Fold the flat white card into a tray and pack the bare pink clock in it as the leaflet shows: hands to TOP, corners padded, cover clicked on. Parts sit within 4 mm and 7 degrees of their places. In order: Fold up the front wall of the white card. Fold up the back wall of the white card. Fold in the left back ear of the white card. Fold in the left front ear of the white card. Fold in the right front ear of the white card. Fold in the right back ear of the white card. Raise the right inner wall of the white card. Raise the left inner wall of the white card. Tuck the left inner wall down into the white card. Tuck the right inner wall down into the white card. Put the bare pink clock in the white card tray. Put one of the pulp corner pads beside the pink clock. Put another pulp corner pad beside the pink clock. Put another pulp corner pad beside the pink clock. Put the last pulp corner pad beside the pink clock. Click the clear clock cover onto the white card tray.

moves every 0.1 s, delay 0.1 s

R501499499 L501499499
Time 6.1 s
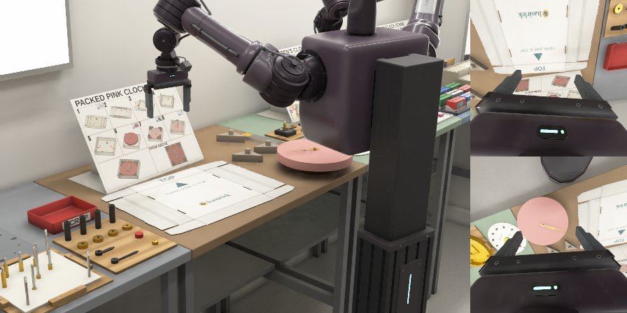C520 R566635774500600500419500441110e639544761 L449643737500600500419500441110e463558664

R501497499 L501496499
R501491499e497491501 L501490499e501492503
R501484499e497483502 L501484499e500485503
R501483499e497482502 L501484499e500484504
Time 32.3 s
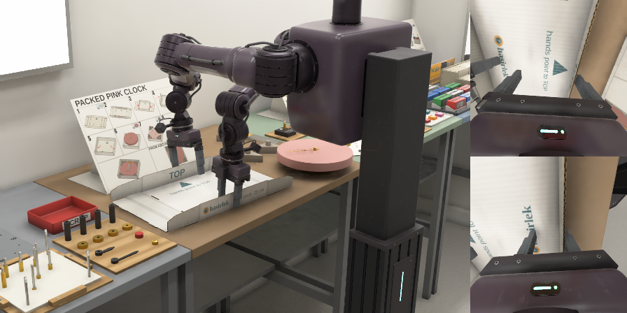C520 R493701710495600506570508429051e540596754 L462690742513598487432519571110e460588684

L515510486
R500500503 L511511489
R501500501 L509512492
R501500501500500500500 L507513493
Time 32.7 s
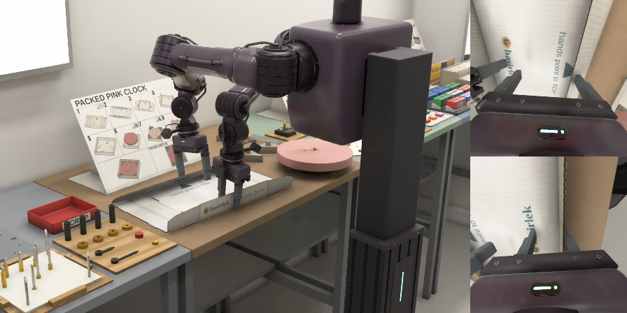C520 R493701710495600506570508429051e540596754 L467693737513598487432518571110e458589680

R502500500499500500510 L506512495
R502500499 L501502499
R503499498 L495492505
R507496495500500499500 L486490514499500499500
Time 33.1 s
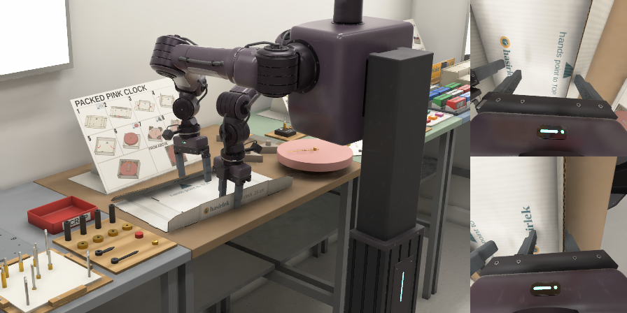C520 R494701709495600506569508429050e540596754 L467693737512599488431517571110e458589680

R510489491 L481490519503500503500
R510475490499500499490 L476484514506500507500
R507463495498500499540e502479507 L471476507509500509460
R501464510498500498500 L463482494509500508460
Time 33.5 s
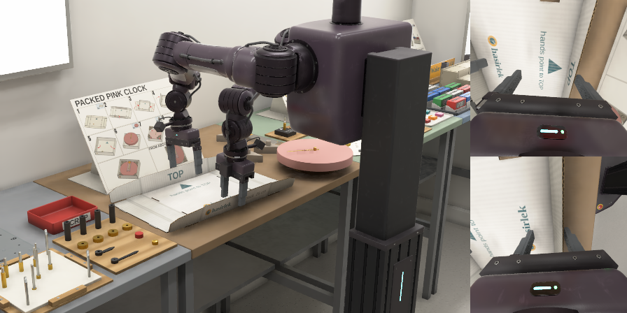C520 R496698707496600505570507428060e540594755 L460689744510599490431513571110e459586682

R494472525498500498500 L455494481506500506460e485491473
R488485538498500498500 L452501477505500505500
R485495546 L452503477505500505500
R484499549499500499500 L453503476505500505460
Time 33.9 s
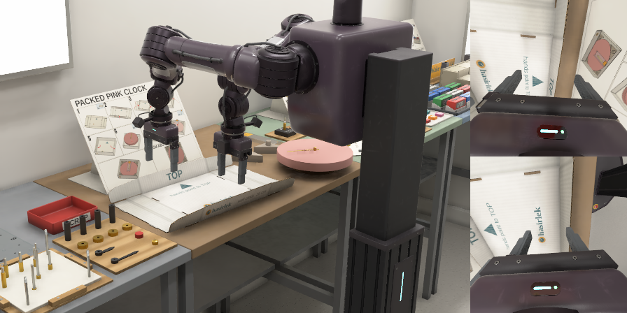C520 R494684716498600502570502428077e544586761 L439684738498600503430496572102e452582670

R485501547499500499500 L454501476505500505460
R489509536 L459500478504500505460
R493516525 L465500481504500504460
R498517513 L476500487503500503460e498502493
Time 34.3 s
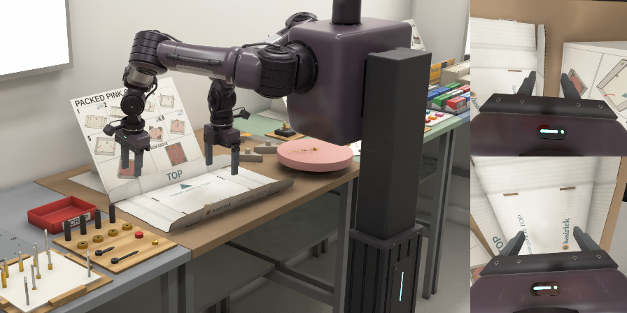C520 R487685734500600500570500428100e548586765 L421685730492599509431488571051e448583658

R500513504 L486500491502500502470e500499500
R502507500 L495499497e500501501
L500499499500500501500
hold
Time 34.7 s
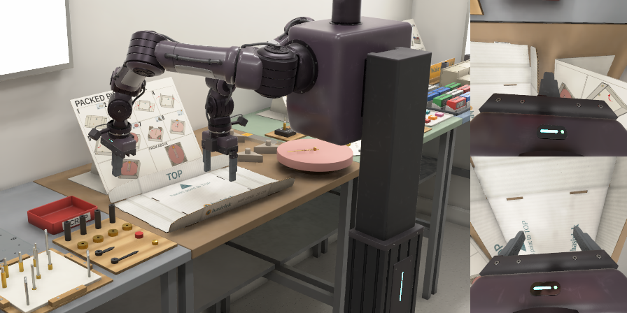C520 R486691739500600500570500428100e547589765 L411686724488598513432483571000e447582654

hold
hold
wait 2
R502499499
hold
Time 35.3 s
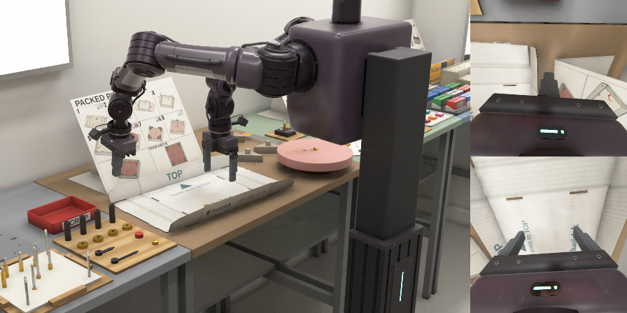C520 R486691739500600501570501428100e547589765 L411686724488598513432482571000e447582654

hold
hold
R501508500 L502509499
R501517500 L501520499
R501521499 L501527498e502524508
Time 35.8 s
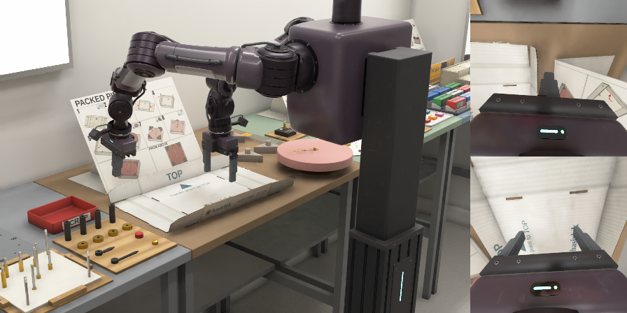C520 R486693739500600501570501428100e547590765 L411687725488598513432482571000e447583655

R501521499 L502526496500499499500
R501520500e495512493 L511519483496499496500
R501517500e496508493 L522508472493500493500
R502510499 L535503471492500492500
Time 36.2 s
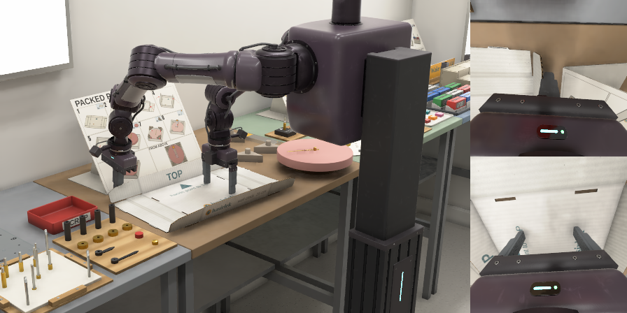C520 R485702739500600501570500428100e546595762 L412698721491599510431486571000e447590656

R502510500500500500500 L544505475492500493500
L547503492
L549501507
L544501521e503501518
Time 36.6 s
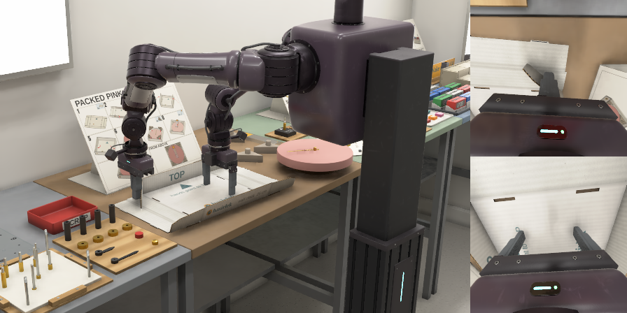C520 R485702739500600500570500428100e545595762 L429699713499600502430498571000e446589651

L536501532e506503531
L523499537e509504534
L512499535e510505533
L504499525
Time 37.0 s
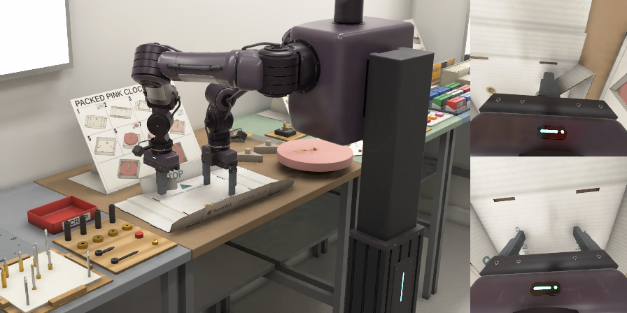C520 R485702739500600500570500428100e545595761 L444699722500600501430499572000e449591661

L500499512
L497500488
L493501466
L481501458500500500500
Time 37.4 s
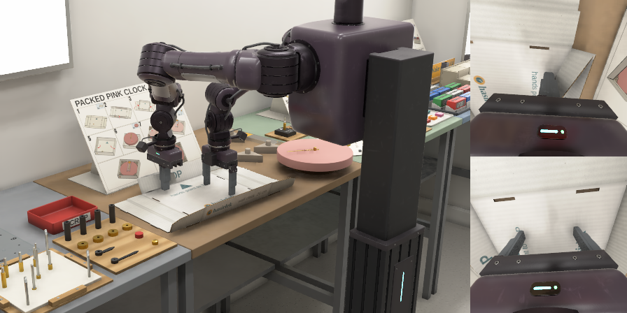C520 R485702739500600500570500428100e545595762 L445699729500600501430499572000e450591665

L470500461
L461497473
L460493483e498494492
L478487476e497489481
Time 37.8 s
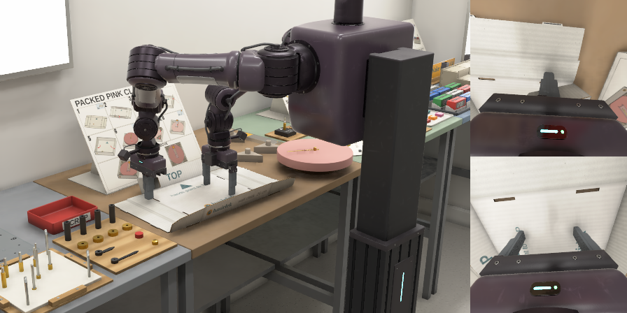C520 R485702739500600500570500428100e545595762 L433699713500600501430499572000e446590651

L500482464e497488463
L519483459e499489456
L531488461e502494458
L537491463e504500455
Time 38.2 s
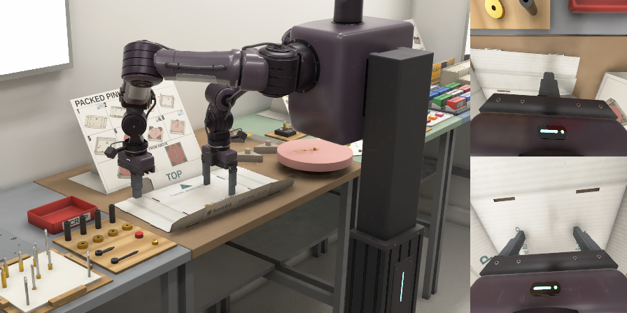C520 R485702739500600500570500428100e545595762 L429693701500600501430499572000e445585637

L537491464e507505456
L536491464e510505460
L537492464499500499500
L538493466497500497500
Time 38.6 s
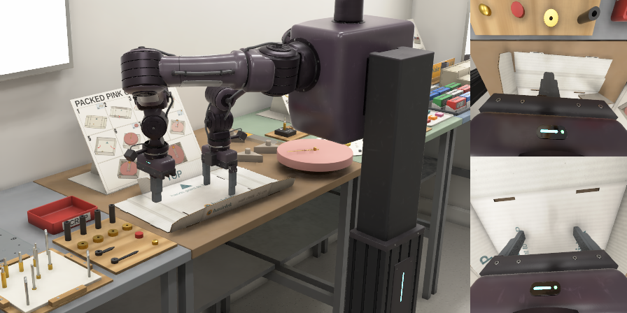C520 R485702739500600500570500428100e545595761 L446689682499600501430499572000e448586617

L539497467494500494500
L539504470492500492500
L537512475491500491500
L523523485493500494500
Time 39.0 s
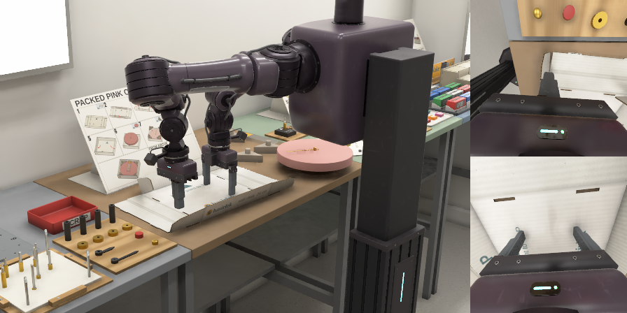C520 R485702739500600500570500428100e545595762 L461687669505600496430507571000e452588606

L506531497498500498500
L487524510504500503500
L474512521508500507500
L472504534508500508500
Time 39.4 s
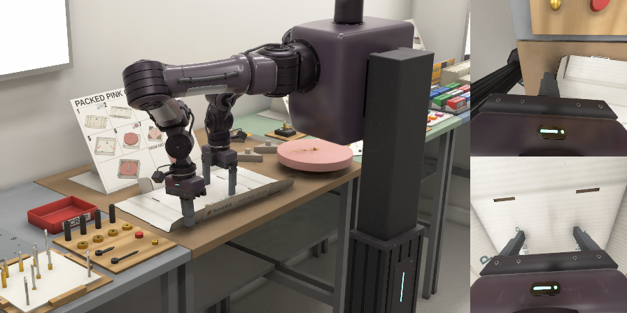C520 R485702739500600500570500428100e545595762 L467698666510599490431514571000e450591611

L477503543506500507500
L491502551505500505500
L509501557
R503510495 L524503547
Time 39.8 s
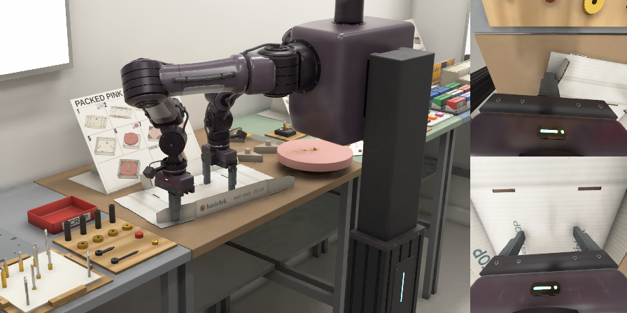C520 R485702740500600500570500428100e545595762 L458698682500600500430500572000e447591620

L536502537e496505546
R501500500 L499500499500500500510
L499497499501500500505
hold
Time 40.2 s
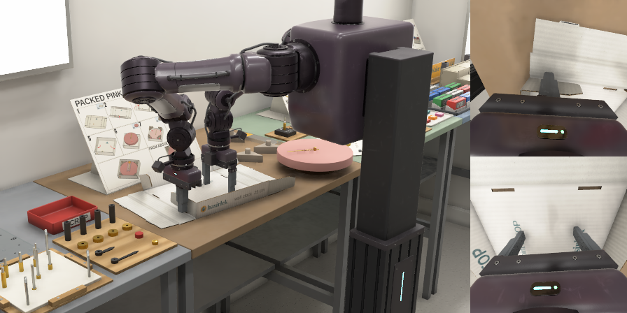C520 R485702740500600500570500428100e545595762 L461699691500600500431500572000e446592629

hold
hold
hold
hold
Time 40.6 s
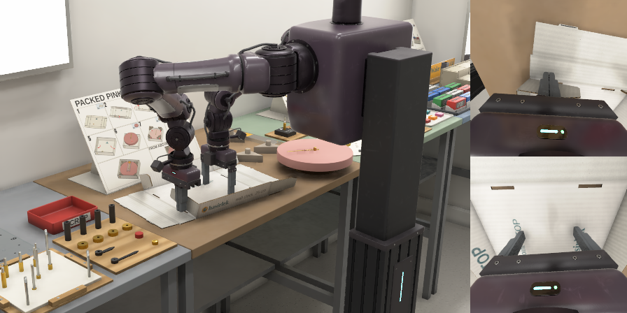C520 R485702740500600500570500428100e545595762 L461698691500600501430499572000e446592628

hold
R502504500 L494500505499504500500
R502507500 L490500511498507500500
R502508500 L499500517
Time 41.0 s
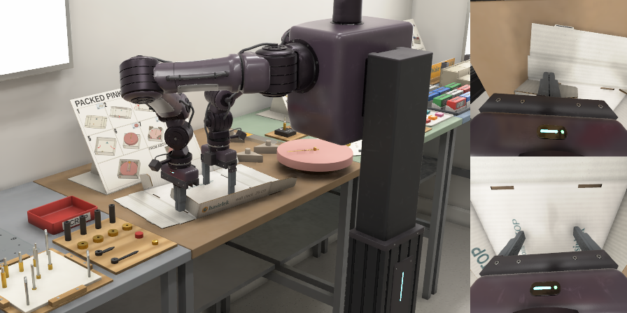C520 R485702740500600500570500428100e545595762 L459698692500600500433500575000e446592629

L512501521
L519502520
L523501516
L525500511
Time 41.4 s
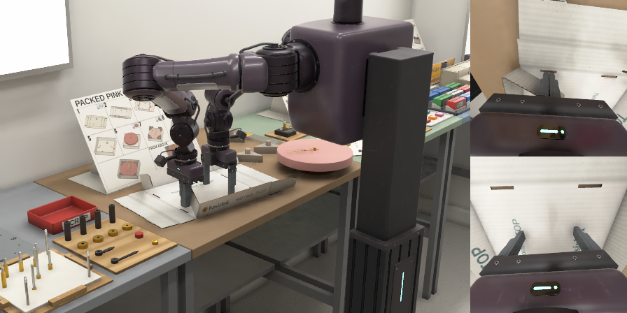C520 R485702740500600500570500428100e545595762 L463699699500600499435500576000e445593638

L525500507
L522500504e500499512
L519500501e500498509
L514499499e500501504
